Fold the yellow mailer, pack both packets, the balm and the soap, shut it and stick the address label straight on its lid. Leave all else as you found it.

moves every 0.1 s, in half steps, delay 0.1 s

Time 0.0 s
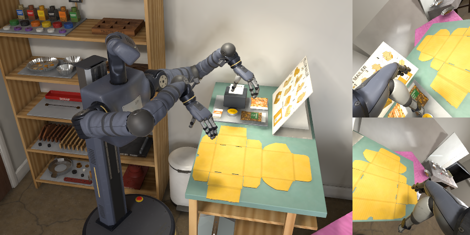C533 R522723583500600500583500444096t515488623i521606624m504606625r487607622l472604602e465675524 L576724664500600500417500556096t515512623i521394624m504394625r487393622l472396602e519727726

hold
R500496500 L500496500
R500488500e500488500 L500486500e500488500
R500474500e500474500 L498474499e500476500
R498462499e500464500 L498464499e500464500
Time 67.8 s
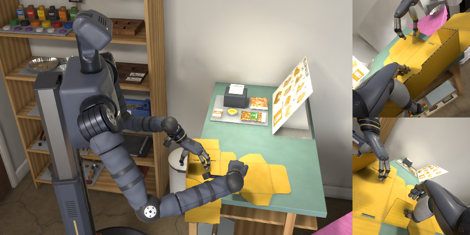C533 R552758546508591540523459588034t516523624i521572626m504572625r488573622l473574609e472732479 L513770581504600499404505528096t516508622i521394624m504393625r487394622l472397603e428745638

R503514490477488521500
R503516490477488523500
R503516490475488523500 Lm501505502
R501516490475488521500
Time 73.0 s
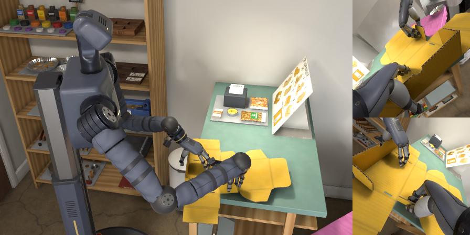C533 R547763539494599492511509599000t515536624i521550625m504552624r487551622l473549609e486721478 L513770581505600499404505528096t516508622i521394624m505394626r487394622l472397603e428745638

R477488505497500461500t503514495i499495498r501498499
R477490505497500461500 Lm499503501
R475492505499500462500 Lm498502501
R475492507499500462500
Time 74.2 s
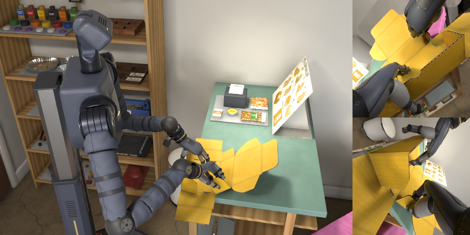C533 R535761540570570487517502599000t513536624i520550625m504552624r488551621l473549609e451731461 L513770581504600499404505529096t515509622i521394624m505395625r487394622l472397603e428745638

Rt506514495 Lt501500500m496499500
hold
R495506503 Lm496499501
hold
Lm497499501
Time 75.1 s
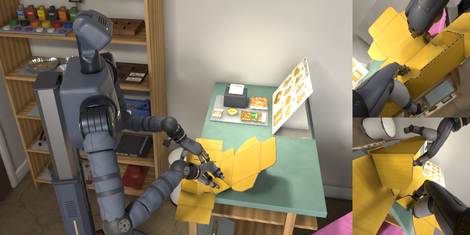C533 R535761540572568486517502599000t514536624i520550625m504552624r488551621l473549609e449731461 L513770581504600499404504529096t516508622i521394624m504394625r487394622l472397603e428745638

Lt501500500
hold
hold
hold
Lm497497501
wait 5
Lm498496501
hold
Rt506514495
hold
Rt507516495
R492512503499504492500t507526489i499489496m500497499r500499500 Lm497495500
R486518502497510477500t509538480i499482492m501493497r500497499
R482522501496514471500t509539478i499480490m501492496
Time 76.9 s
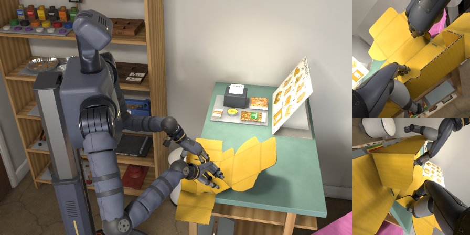C533 R535761539574566485518502598000t514537624i520550625m504552624r488552621l473549609e447732462 L513770581504600499404505529096t516508622i521394624m504395626r487394622l472397603e428745638

R480526499496514471500t510539478i499479490m501491496r501495498
R480526499497510481500m500491495
R480524499t507537479i498476488r501495498
R484524500
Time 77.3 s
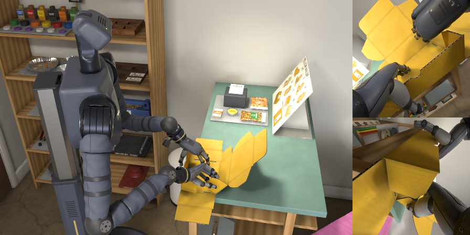C533 R532761539585548477526499596000t514539624i521551626m505552624r488552621l473549610e431739470 L512770581504600499404504529096t516508622i521394624m504393625r487394622l472397603e428745638

R484522502 Lm498497500
R482522501i497477488m500492496r500496498l501498499
R481520503
R481518503
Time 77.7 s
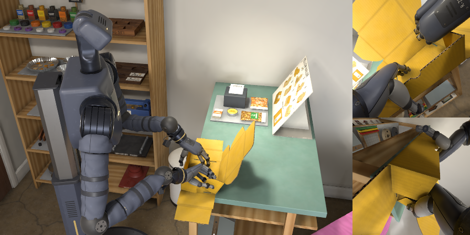C533 R529762539585547477526499596000t512539624i521550626m504551623r488552621l472549609e427739471 L513770581504600499404504529096t516508622i521394624m504392625r487394622l472397603e428745638

R481518503501502506500 Lm498499500
R481522503
R483528504t510539478r501498499l501500500 Lm498501501
R488530502t509538479r501497499 Lt499500500m498502501
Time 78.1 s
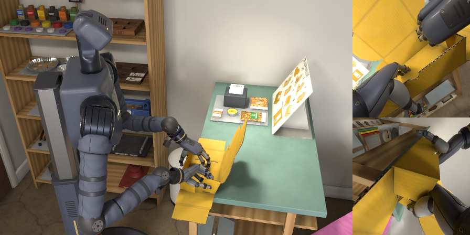C533 R527763540585547477527499596000t512538624i522550626m504551623r487551620l472548609e424739472 L513770581504600499404504528096t516508622i521394624m504390624r487394622l472397603e428745638

hold
Lm498504502
hold
Lm499505502
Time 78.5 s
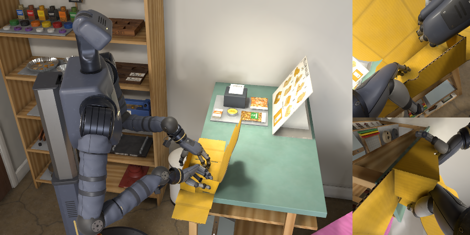C533 R526763540584549477527499596000t511539624i522550626m504551623r488552621l471548609e424739472 L513771581504600499404504529096t516509622i521394624m504390624r487394622l472397603e428745638

Lm499506502
hold
Lm499507502
Lm499508503
hold
Lt501500500m499509503
hold
Lm499509502
Lm499510502
hold
Lm499511502
hold
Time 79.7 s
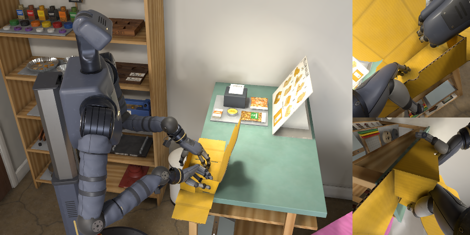C533 R526763540584549477527499596000t511539624i522550625m504551623r488552621l471548609e424739472 L513770581505600499404505529096t516509622i521394624m504391625r487394622l472397603e428745638

Lm499511502
Lm499512502
hold
hold
Lm499513502
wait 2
Lm500514502
R490526501
R488526502
R483526504 Lt499500500
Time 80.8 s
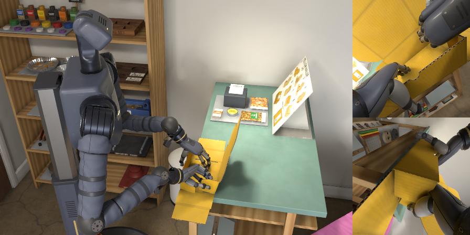C533 R526763540584549477527499596000t511539624i522550626m504551623r488552621l471548609e424739472 L513770581505600499404505529096t516509622i521394624m504392625r487394622l472397603e428745638

R481526503 Lm499514502
R481526503
hold
hold
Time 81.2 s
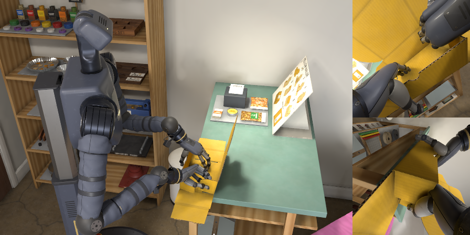C533 R524763540583550476528499596000t511539624i522550626m504551623r488552621l471548609e423739472 L513770581505600499404505529096t515509622i521394624m504393625r487394622l472397603e428745638

Lm499514502
Lm499514503
Lt501499500
hold
hold
Lm499514502
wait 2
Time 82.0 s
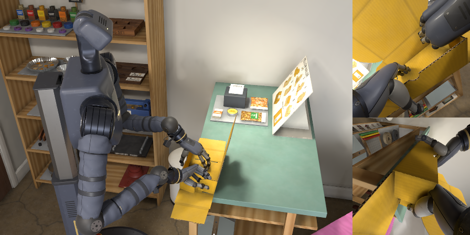C533 R524764540583550476528499596000t511539624i522550626m504551623r488552621l471548609e423739472 L513770581505600498404505529096t516508622i521394624m504393625r487394622l472397603e428745638

Lm498514502
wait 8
Lm499515502
hold
hold
hold
hold
R483526504
R479526505
R477526505
R477526505
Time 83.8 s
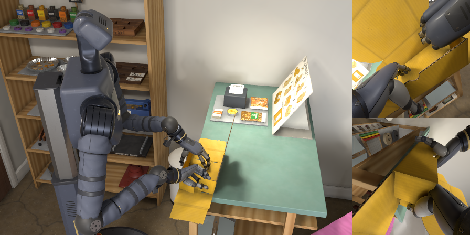C533 R523764541583551476528499596000t511539624i522550626m504551623r488551621l471548609e422739472 L513770581505600498404505529096t516508622i521394624m505394625r487394622l472397603e428745638

hold
hold
hold
Lm497513501
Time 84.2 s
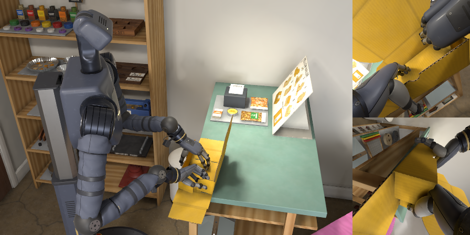C533 R522764541582551476528499596000t511539624i522550626m504551623r488551621l471548609e422739473 L513770581505600498404505529096t516508622i521394624m505395625r487394622l472397603e428745638

hold
Lm497512502
Lt501500500m498511502
hold
Lm499510502
hold
Lm499509502
hold
Lm499508502
hold
hold
Lm498507502
hold
hold
Lm498506502
Lm499506503
Lm499505503
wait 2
Lm498504501
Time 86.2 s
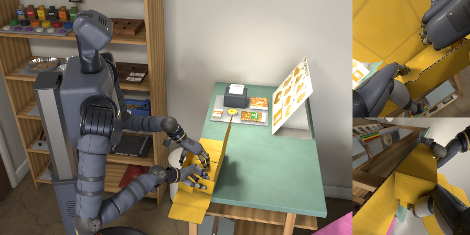C533 R522764541582551476528499596000t511539624i522550626m504551623r488551621l471548609e422739473 L513770581505600498404505529096t516508622i521394624m504396626r487394622l472397603e428745638

R485526504 Lm498503501
R483526506
R479528505 Lm499502501
R477528507
R477528507 Lm498501501
hold
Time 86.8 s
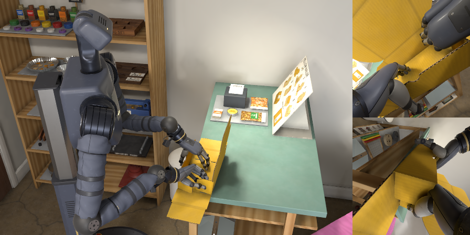C533 R521764541582552476528499596000t511539624i522550626m504551623r488551620l471548609e421739473 L513770581505600498404505529096t516508622i521394624m505396626r487394622l472397603e428745638

Lm497501501
Lm497500501
hold
hold
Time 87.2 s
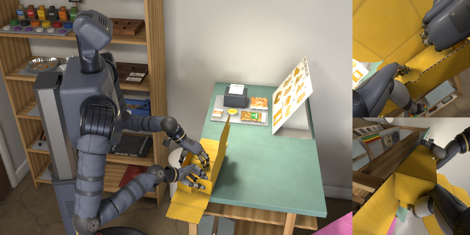C533 R521764541582552476529500596000t511539624i522550626m504551623r488551620l471548609e420739473 L513770581505600498404505529096t516508622i521394624m505395626r487394622l472397603e428745638

Lm497499501
hold
Lm496499501
Lm496498501
hold
hold
hold
Lm496497500
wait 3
Lm496498501
Lm497498501
hold
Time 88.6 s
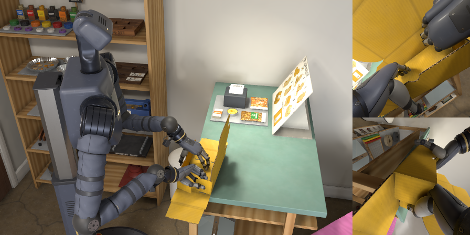C533 R520764541582553476529500596000t511539624i522550626m504551623r488551620l471548609e420739473 L513770581504600498404505529096t516508622i521394624m503393625r487394622l472397603e428745638

hold
Lm499501501
hold
Lm499502501
Lm500503501
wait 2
Lm500504501
R487526504
R485528506 Lm500505502
R481528507
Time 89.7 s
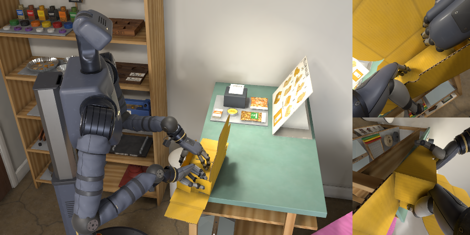C533 R520764541581553475529500596000t512539624i522551626m504551623r488550620l471548609e420739473 L513770581504600499404504529096t516508622i521394624m503391625r487394622l472397603e428745638

R479528507 Lm501506502
R479528507 Lm501506502
R481528507 Lm500507502
Lm500507502
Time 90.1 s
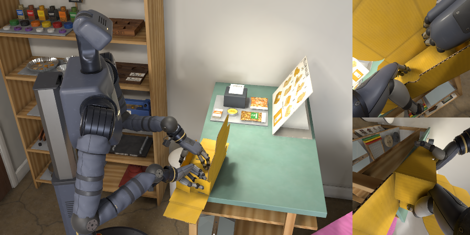C533 R519764541581553475529500596000t512538624i522551626m504550623r488550620l471548609e419739473 L513770581505600498404505529096t516508622i521394624m504391625r487394622l472397603e428745638

R483528508
Lm500508501
hold
hold
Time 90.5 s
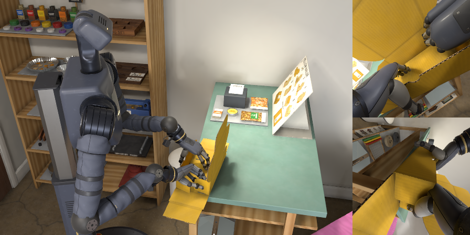C533 R519764541581553475529500596000t511538624i522551626m504550623r488550620l471548609e419739474 L513770581505600498404505529096t516508622i521394624m504392625r487394622l472397603e428745638

Lm500509502
Lm500510502
hold
Lm500511502
hold
hold
Lm500511502
Lm500512502
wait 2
Lm500512502
hold
Lm500512502
hold
Lm500512502
Lt500500501
hold
Lm500512502
Lt500497501
Lm500513502
Lt500498500
hold
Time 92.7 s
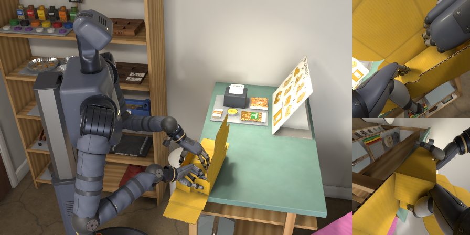C533 R519764541581554475529500596000t511538624i522551626m504550623r488550620l471548609e419739473 L513770581505600498404505529096t516508622i521394624m504394625r487394622l472397603e428745638

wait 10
Lm499512501
hold
hold
hold
Lm500510502
hold
Lm500509502
hold
Lm500508502
hold
hold
Lm500507502
hold
Lt501500500
Lm501506501
hold
Lm501505501
hold
Lm500505502
hold
Lm500504502
hold
hold
hold
Lm500503501
hold
Lm500502501
hold
hold
Lm500502501
Lm500501501
hold
hold
hold
Lt499500500m500500501
hold
hold
Lt501500500
hold
Lm500499501
hold
hold
hold
R491526505
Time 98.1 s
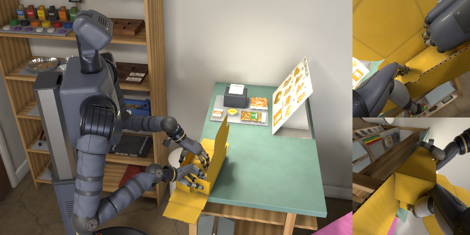C533 R519764541581554475529500596000t511538624i522551626m504550623r488550620l471548609e419739474 L513770581505600498404505528096t516508622i521394624m504395625r487394622l472397603e428745638

R498526502 Lm499498501
R504526499
R508526497
R515526496497492492500
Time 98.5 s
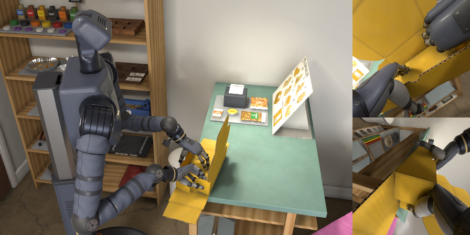C533 R519764541581553476529500596000t512538624i522551626m504550623r488550620l471549609e420739473 L512770581504600499404505528096t516508622i521394624m504394625r487394622l472397603e428745638

R521526495497488492500
R525526493497486492500
R529528492499486494500 L506520503m500499501
R529528492499484494500
